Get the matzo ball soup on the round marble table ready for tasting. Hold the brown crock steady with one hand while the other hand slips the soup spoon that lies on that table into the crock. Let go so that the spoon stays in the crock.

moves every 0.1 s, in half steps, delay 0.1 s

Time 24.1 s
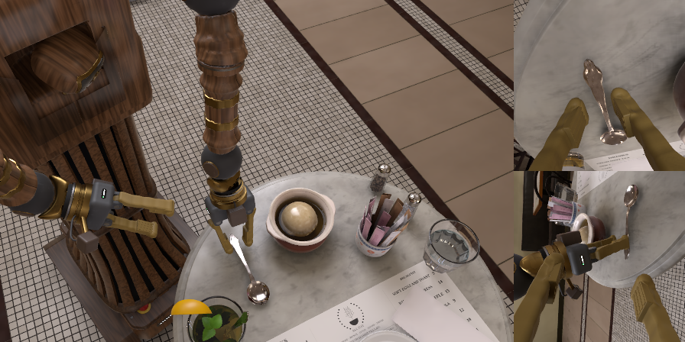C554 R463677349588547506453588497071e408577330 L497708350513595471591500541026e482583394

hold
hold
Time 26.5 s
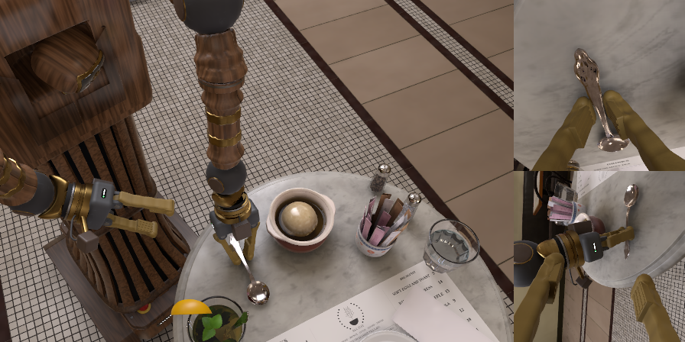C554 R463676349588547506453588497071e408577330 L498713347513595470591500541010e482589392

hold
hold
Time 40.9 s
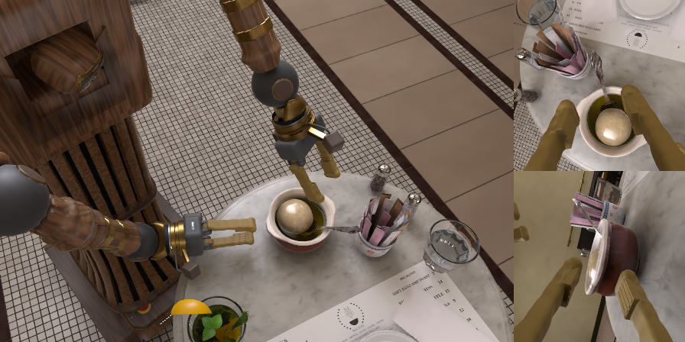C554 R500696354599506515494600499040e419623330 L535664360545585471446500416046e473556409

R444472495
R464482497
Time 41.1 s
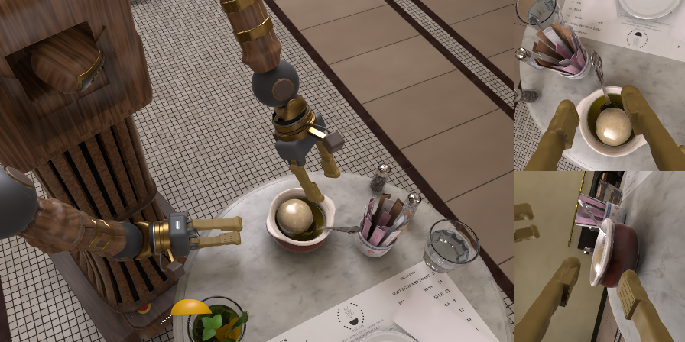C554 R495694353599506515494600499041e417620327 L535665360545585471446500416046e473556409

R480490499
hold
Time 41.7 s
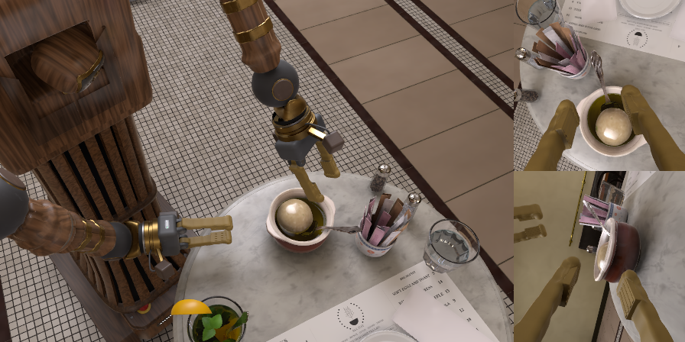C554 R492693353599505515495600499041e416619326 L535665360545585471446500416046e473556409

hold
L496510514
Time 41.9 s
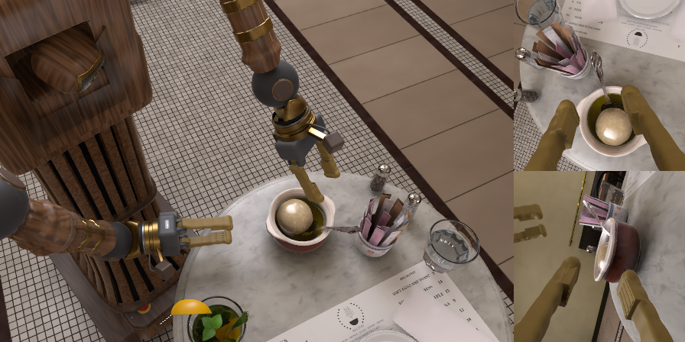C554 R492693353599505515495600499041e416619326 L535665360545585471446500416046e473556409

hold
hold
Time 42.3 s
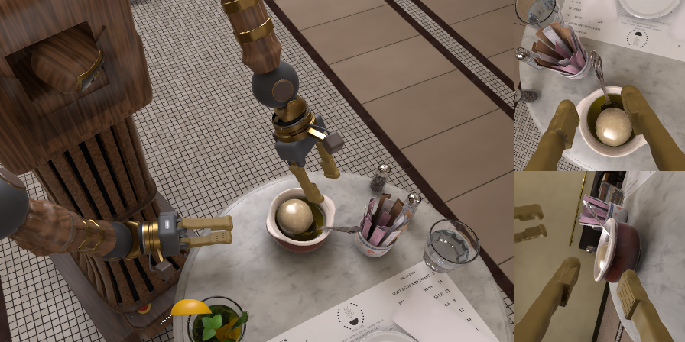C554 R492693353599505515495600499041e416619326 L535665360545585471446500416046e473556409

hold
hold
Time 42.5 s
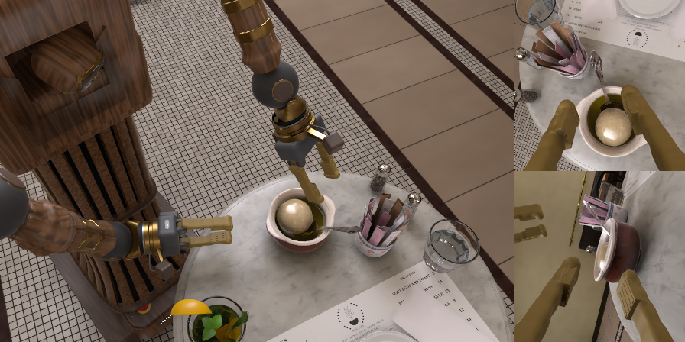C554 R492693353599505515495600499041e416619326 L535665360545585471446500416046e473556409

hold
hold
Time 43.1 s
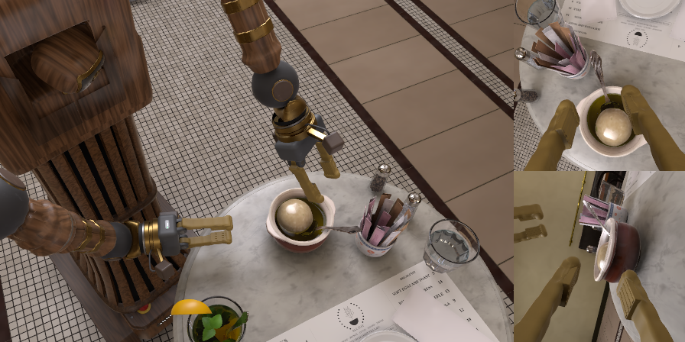C554 R492693353599505515495600499041e416619326 L535665360545585471446500416046e473556409

hold
hold
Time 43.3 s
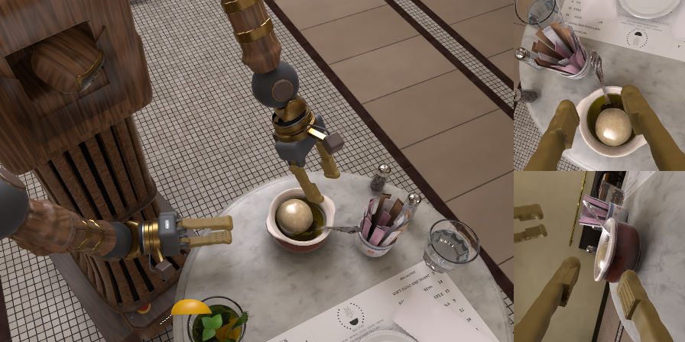C554 R492693353599505515495600499041e416619326 L535665360545585471446500416046e473556409

hold
hold
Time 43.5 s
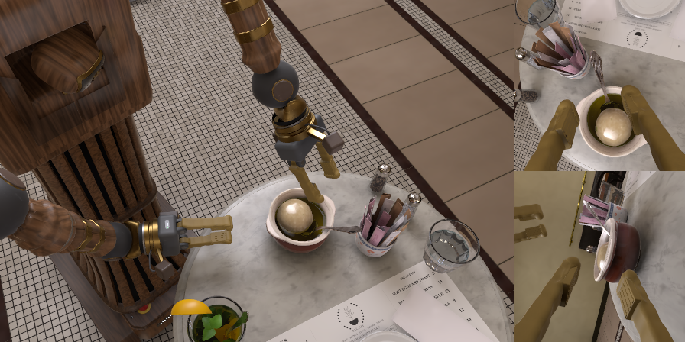C554 R492693353599505515495600499041e416619326 L535665360545585471446500416046e473556409

done
